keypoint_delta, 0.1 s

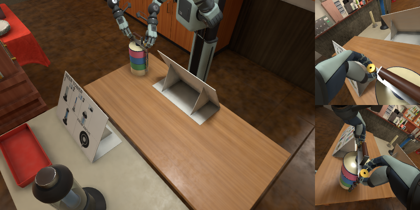R -157 726 1173, 37 93 7, 20 -1 -98, 23, tips 12 22 105, 20 58 105, 5 58 105, -8 34 55. L -49 726 1069, -36 92 -14, -34 1 94, 25, tips 13 -20 104, 20 -56 105, 5 -59 105, -8 -34 55. Base. Camera 979, 2 77 63, 100 -2 0

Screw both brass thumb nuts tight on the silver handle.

R501500499499500492496500507t500503500i500495500m500495500r500500500 L500500499501499494497499506t500497500i500504500m500504500r500500500 B500500500
